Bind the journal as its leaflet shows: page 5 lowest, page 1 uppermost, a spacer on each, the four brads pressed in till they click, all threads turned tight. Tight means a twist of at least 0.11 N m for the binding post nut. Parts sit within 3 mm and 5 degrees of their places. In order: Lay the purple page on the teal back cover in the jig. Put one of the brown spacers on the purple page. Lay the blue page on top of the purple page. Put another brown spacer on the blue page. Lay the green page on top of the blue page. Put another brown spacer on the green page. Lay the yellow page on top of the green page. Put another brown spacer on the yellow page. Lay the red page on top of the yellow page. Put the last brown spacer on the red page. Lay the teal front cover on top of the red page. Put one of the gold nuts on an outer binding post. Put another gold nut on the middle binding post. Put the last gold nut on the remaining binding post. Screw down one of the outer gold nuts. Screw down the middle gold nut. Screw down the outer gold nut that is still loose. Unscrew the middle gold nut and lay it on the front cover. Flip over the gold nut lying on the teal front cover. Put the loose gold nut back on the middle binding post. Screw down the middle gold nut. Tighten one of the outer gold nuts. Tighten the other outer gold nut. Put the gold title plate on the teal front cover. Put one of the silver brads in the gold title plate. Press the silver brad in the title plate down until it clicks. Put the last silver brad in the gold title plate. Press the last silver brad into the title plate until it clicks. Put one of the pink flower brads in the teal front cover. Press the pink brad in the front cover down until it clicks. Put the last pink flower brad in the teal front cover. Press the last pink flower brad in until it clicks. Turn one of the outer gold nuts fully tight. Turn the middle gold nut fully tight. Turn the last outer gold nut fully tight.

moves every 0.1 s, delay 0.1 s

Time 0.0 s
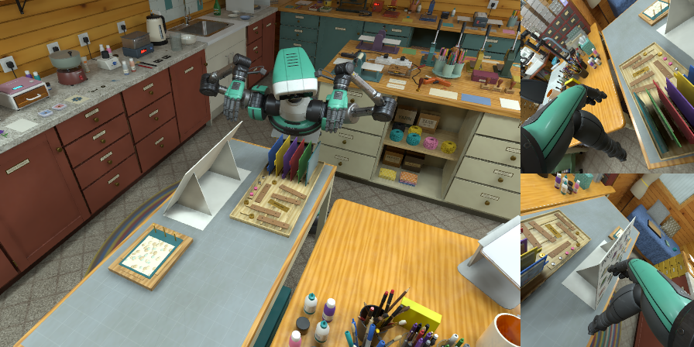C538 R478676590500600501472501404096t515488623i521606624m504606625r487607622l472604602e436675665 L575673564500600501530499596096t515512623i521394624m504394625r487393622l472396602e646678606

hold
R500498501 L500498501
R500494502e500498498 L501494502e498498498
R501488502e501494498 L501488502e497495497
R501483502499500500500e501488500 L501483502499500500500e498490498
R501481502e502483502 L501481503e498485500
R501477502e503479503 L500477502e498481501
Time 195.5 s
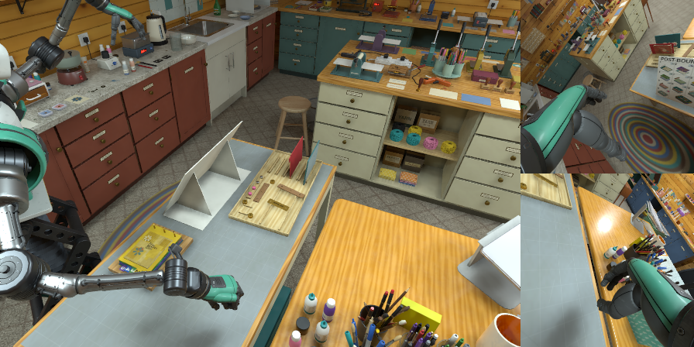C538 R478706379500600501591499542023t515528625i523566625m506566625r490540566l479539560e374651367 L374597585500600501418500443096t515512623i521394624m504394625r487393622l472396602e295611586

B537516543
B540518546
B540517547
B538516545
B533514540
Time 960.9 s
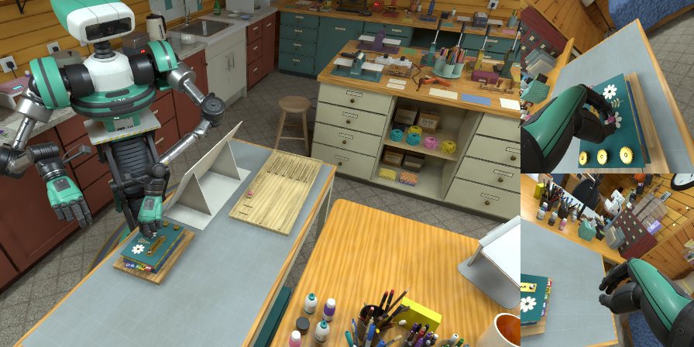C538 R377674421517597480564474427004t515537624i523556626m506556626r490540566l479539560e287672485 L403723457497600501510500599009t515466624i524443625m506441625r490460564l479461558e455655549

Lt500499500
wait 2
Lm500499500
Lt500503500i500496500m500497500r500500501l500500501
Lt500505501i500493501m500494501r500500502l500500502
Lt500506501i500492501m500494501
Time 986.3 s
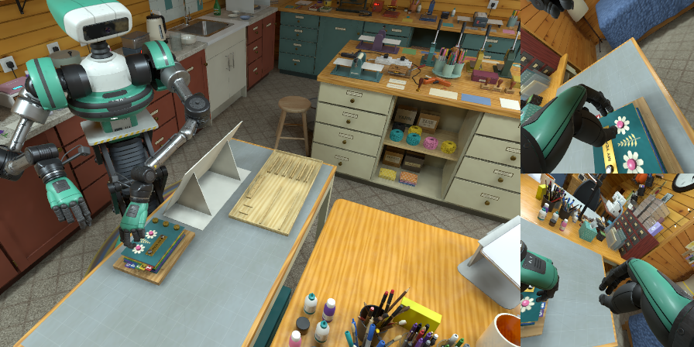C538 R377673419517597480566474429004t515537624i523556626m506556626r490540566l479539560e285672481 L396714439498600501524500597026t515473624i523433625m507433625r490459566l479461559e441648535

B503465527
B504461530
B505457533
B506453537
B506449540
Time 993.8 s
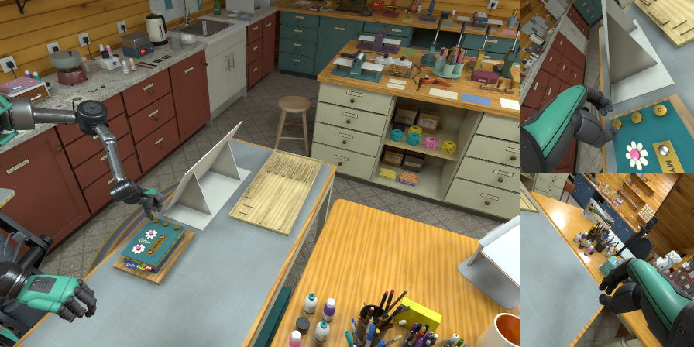C538 R404673354526597500596474501004t515537624i523556626m506556626r490540566l479539560e300672328 L404717472500600500484500401028t515475624i523432625m507432625r490459566l479461559e357643515

hold
hold
hold
hold
L502502502
hold
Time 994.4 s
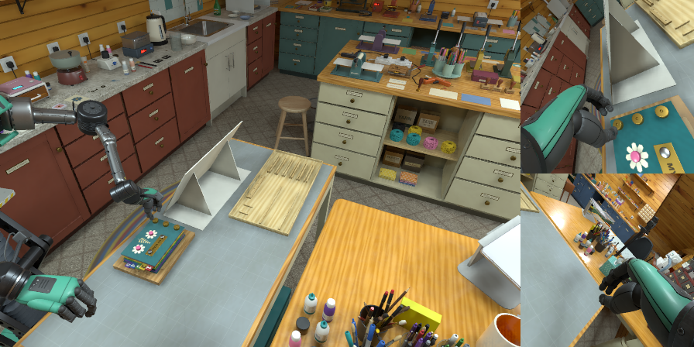C538 R404673354526597500597474501004t515537624i523556626m506556626r490540566l479539560e300672328 L404717472500600500485500401028t515475624i523432625m507432625r490459566l479461559e357643515

hold
L502502501
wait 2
R501508522498502501500 L501502500
R500515543496504502500
R499521557495504502500
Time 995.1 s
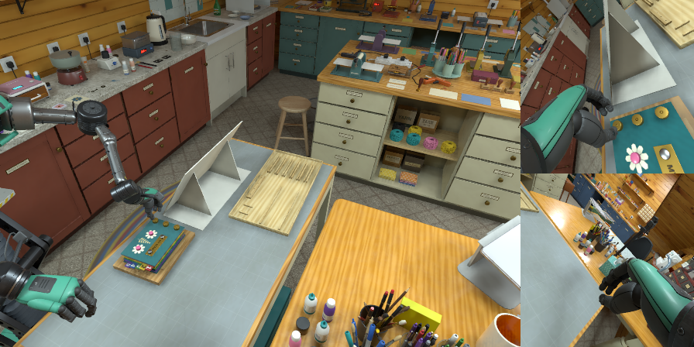C538 R404674356526597499597474501004t515537624i523556626m506556626r490540566l479539560e300673329 L404717472500600500485500401028t515475624i523432625m507432625r490459566l479461559e357643515

R499523555496503501500
R498525554497501499500
R498526552497500498500
R498528551498498497500
R498529550498496496500
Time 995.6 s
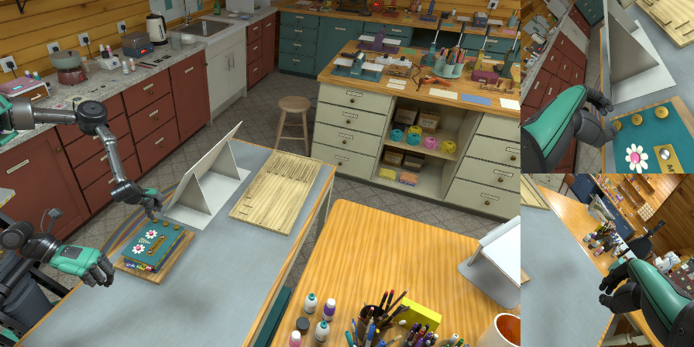C538 R402684380525596492597475498004t515537624i523556626m506556626r490540566l479539560e305680342 L404718472500600500485500401028t515475624i523432625m507432625r490459566l479461559e357643515

R498530550499494495500
R497531549500493495500
R498531548501491495500e488510509
R498532547502489495500e488509507
R499533546503488495500e489508505
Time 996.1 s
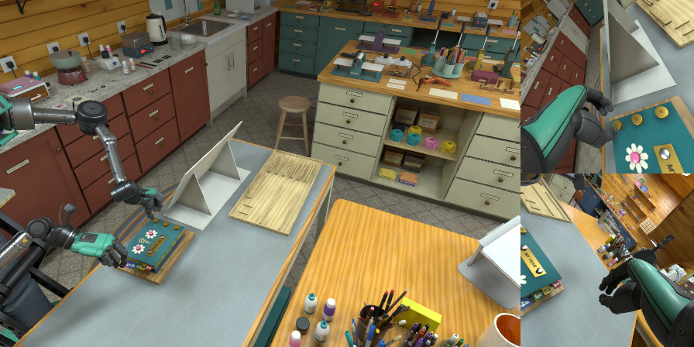C538 R400699407534594494594467508004t515537624i523556626m506556626r490540566l479539560e303687352 L404717472500600500485500401028t515475624i523432625m507432625r490459566l479461559e357643515

R499533546505487495500e489507506
R501532546506486496500e492504504
R502531542507485498500e495503504
R502521527505490499500e496501499
R501510511
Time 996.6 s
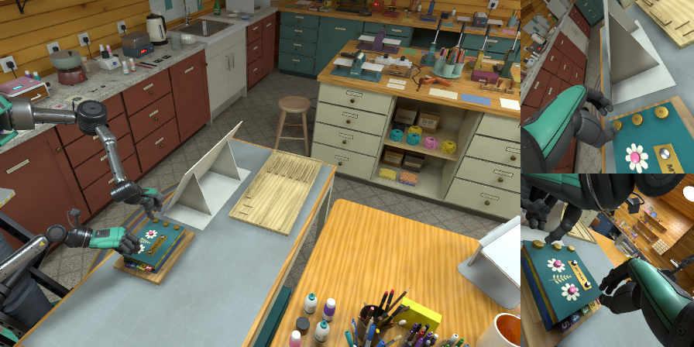C538 R399714430540591509587459526004t515537624i523556626m506556626r490540566l479539560e302690358 L404717472500600500485500401028t515475624i523432625m507432625r490459566l479461559e357643515

hold
hold
hold
R502501501
hold
R504501502
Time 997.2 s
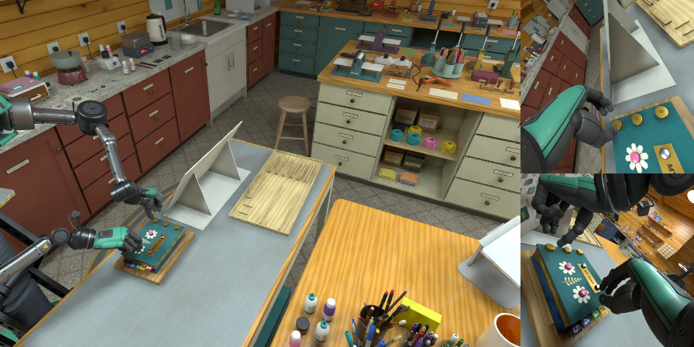C538 R399716433540591513586458528004t515537624i523556626m506556626r490540566l479539560e302690359 L404717472500600500485500401028t515475624i523432625m507432625r490459566l479461559e357643515

hold
hold
hold
R502510502500499500500
R502518503
R502520503
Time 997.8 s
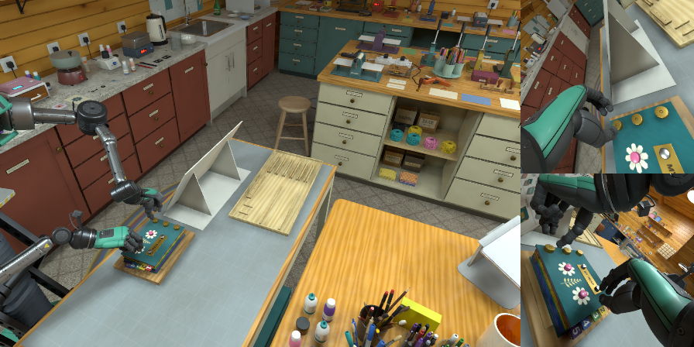C538 R400717433540591513586458528004t515537624i523556626m506556626r490540566l479539560e302690359 L404717472500600500485500401028t515475624i523432625m507432625r490459566l479461559e357643515

R502515503
R502512502
R501511501
Rt501498501
hold
